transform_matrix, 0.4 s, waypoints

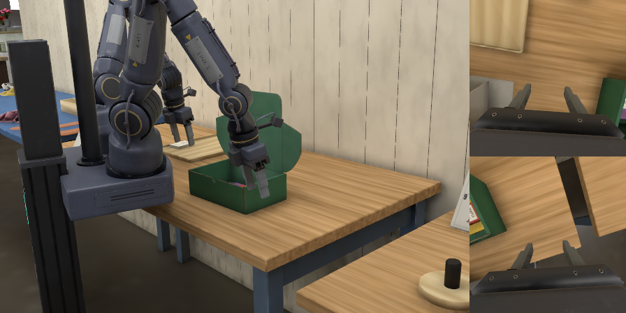R 288 -407 127, 21 0 -98, 1 -100 0, 60. L 315 200 120, 20 7 -98, 33 -94 0, 67. Base. Camera -237 -1451 531, 40 88 -27, 91 -42 -4
right matrix: 0.977 0.014 0.212 0.288 0.014 -1.000 0.002 -0.407 0.212 0.001 -0.977 0.127; gripper: 0.060
left matrix: 0.924 0.328 0.197 0.315 0.321 -0.945 0.066 0.200 0.208 0.003 -0.978 0.120; gripper: 0.067
base: 0.000 0.000 0.000

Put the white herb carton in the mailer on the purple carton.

right matrix: 0.977 0.013 0.213 0.289 0.013 -1.000 0.001 -0.407 0.213 0.001 -0.977 0.127
left matrix: 0.919 0.342 0.194 0.387 0.334 -0.940 0.075 0.335 0.208 -0.004 -0.978 0.122
